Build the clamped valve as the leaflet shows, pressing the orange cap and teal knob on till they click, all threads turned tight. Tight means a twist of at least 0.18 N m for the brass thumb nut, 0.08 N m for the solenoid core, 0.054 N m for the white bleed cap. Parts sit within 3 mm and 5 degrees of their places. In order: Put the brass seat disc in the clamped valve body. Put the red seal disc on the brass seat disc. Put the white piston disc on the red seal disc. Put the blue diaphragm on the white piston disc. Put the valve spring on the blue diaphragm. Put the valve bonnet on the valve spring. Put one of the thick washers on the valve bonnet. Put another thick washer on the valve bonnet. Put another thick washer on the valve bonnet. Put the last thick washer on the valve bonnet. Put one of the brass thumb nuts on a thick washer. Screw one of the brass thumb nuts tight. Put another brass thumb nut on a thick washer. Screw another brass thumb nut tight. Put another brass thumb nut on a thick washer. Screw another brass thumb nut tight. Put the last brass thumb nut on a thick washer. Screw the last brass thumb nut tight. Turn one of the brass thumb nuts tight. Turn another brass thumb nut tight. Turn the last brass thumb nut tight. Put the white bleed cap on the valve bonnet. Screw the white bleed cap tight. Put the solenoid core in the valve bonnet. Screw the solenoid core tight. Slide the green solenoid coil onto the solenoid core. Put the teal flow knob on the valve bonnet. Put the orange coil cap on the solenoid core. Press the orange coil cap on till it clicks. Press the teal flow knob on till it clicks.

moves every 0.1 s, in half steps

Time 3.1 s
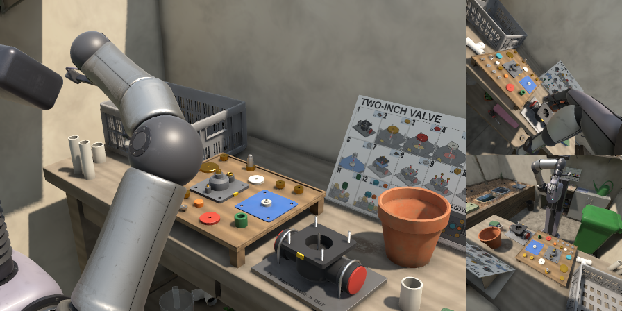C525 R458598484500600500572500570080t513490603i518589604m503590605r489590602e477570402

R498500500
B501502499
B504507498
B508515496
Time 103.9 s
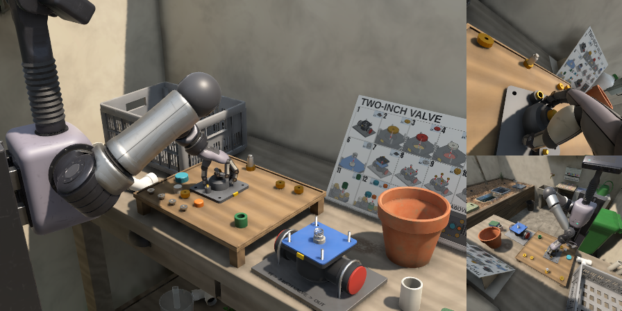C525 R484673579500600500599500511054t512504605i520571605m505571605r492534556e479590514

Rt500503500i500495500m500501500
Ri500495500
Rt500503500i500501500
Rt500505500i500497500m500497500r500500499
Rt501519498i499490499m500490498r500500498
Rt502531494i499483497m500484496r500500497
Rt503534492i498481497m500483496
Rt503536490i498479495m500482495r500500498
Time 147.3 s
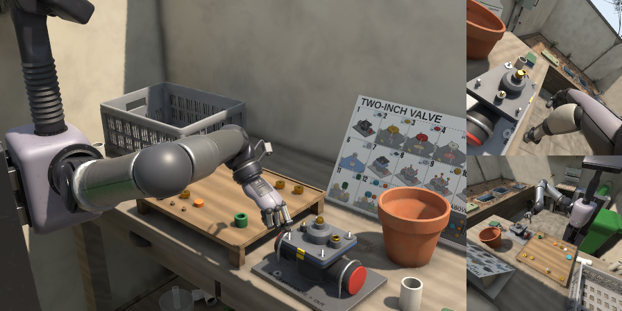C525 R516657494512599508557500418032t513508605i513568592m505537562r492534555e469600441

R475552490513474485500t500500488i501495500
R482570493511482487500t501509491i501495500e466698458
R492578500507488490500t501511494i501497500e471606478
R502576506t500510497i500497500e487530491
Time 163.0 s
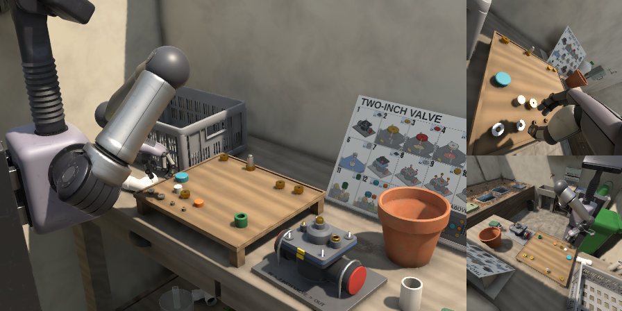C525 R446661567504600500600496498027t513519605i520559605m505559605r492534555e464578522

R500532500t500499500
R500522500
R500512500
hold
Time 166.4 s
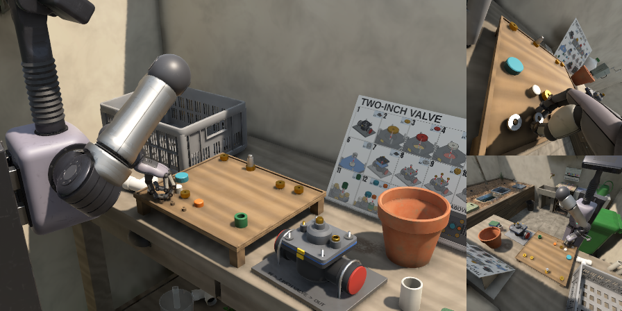C525 R446675567504600500600496498015t513525605i520552606m505553605r492534556e463584530

Ri500501500m500498500
Rt500506498i499498499r500500499
Rt501508498m500500499r500500497
hold
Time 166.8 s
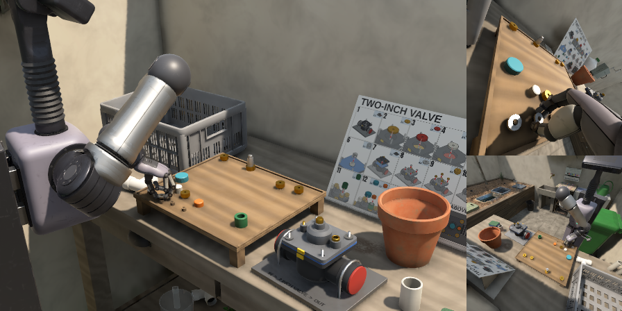C525 R446675567504600500600496498014t513526604i520552605m505553605r492534554e463584530

Ri500497499m500498499
Rt501505499r500500498
hold
hold
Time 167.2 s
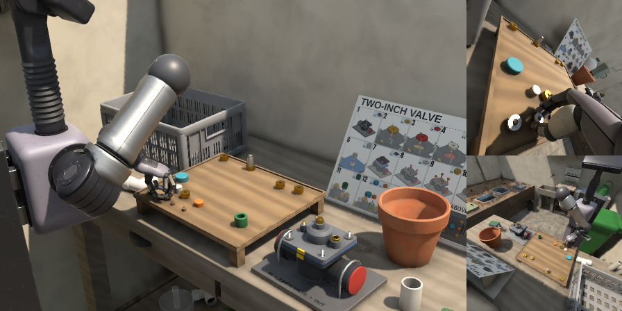C525 R446675567504600500600496498014t513526604i520552605m505553605r492534552e463584530

R498494500
R498488500
R498478500
R500472500
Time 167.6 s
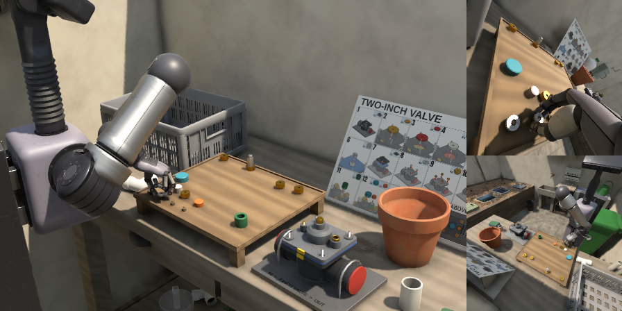C525 R446674567504600500600496498014t513526604i520552605m505553605r492534551e464583529

R500462500
R500452500
R498434500
R500418500
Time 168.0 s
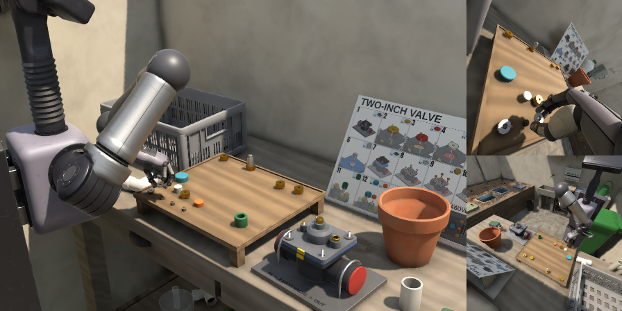C525 R446667567504600500600496498014t513526604i520552605m505553605r492534551e464580525

R508396496500502500500r500501499
R523386487500504500500
R552398471500512500500t501506499
R581424453498520500500
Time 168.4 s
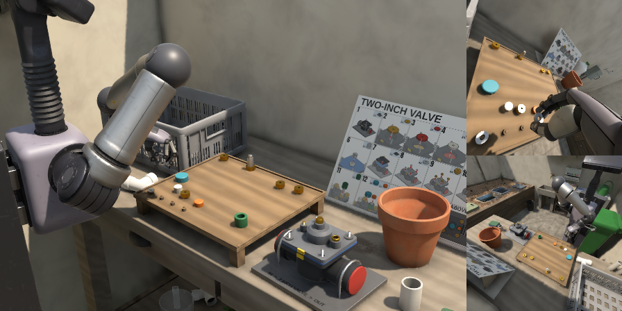C525 R451649565504600500600496495014t513526605i520552605m505553605r492535551e466574514

R606456438498526500500
R618478431498528500500
R624492429500530500500
R625498427500530500500
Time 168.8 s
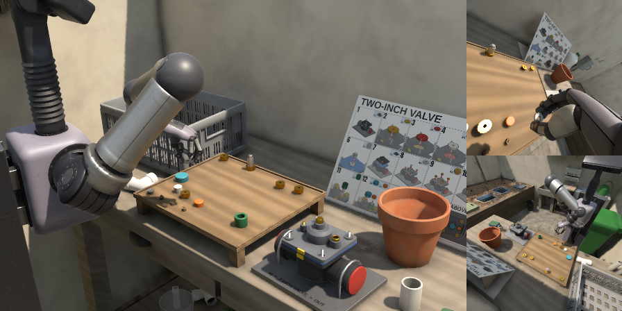C525 R469645555503600499598496480014t513526605i520552605m505553605r492535551e473575498

R625500427500530500500
R625500427500530500500e532538408
R625500427500530498500e527540413
R625500427500532498500
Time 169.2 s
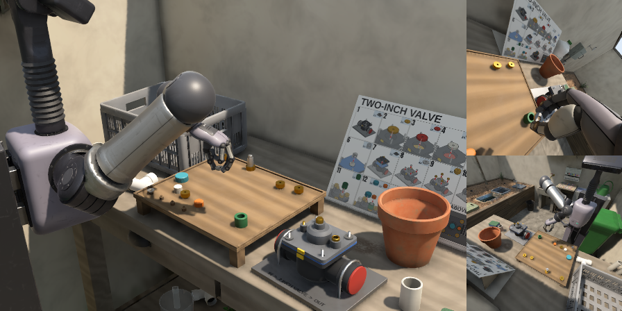C525 R489645544503600499593497465014t513526605i520552605m505553605r492535551e478580483

R625500427498532498500
R625500427498530500500
R624500429498530500500
R622500429500530498500
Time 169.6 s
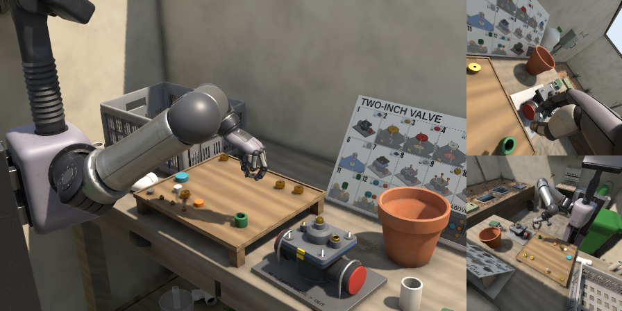C525 R509646533502600498586497450014t513526605i520552605m505553605r492535551e480586473

R618500431500530498500
R612500435500528498500
R604498440498526498500
R595500446498522498500
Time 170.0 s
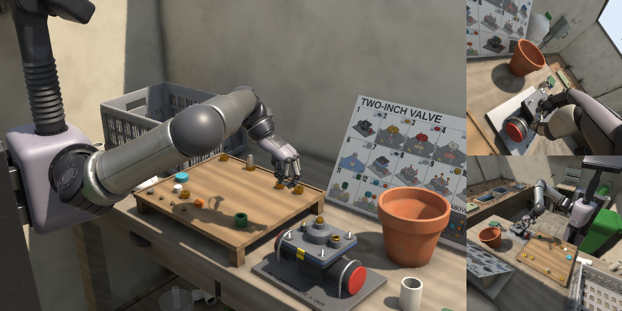C525 R526646523502600498578497437014t513526605i520552605m505553605r492535551e481590468

R587508449498520498500
R577516455500518498500
R560532464500516500500
R544542475500512500500
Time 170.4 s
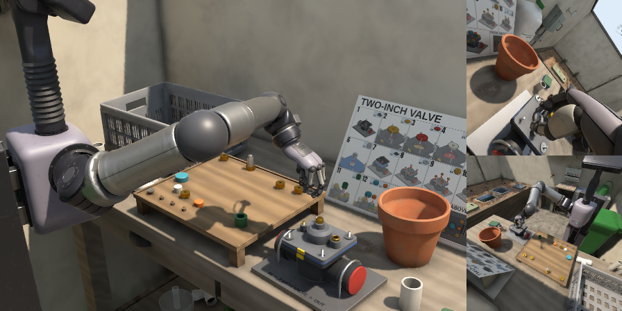C525 R538649516502600497571497430014t513526605i520552605m505553605r492535551e483593468

R525550485
R512550493
R504544498
R500538500
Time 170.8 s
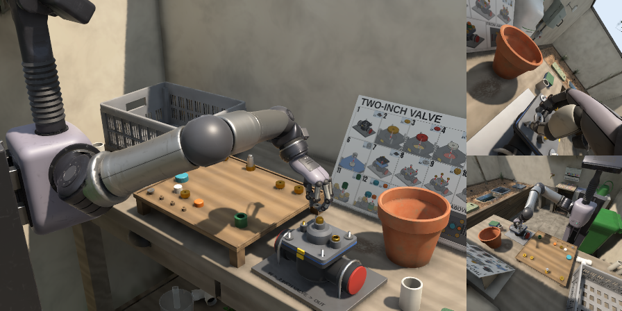C525 R541657514502600497570496429014t513526605i520552605m505553605r492535551e485595469

R498528502
R496520502
R496512502
hold
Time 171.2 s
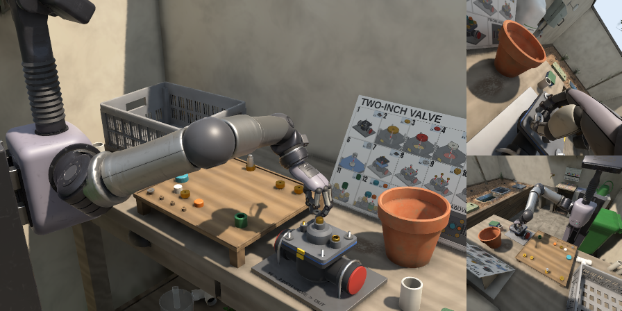C525 R541660514502600497570496429014t513526605i520552605m505553605r492535551e486597470

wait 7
R496498502
R494500502
hold
R496502500t499505499m500497499
